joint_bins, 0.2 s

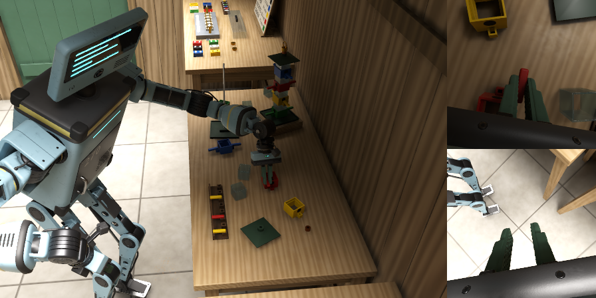R joints 76 98 -55 121 -64 71 -63, 351 -394 975, 5 44 -90, 99 -14 -1, 27. L joints 84 32 -55 60 -104 73 -42, 661 255 833, 20 -36 -91, -86 -50 1, 11. Torso joints 429. Base. Camera 928 -985 1968, -27 74 -61, 94 33 -1

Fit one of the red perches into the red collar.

128 128 128 128 128 128 128 62 133 119 128 100 131 125 109 0 128 128 128 128
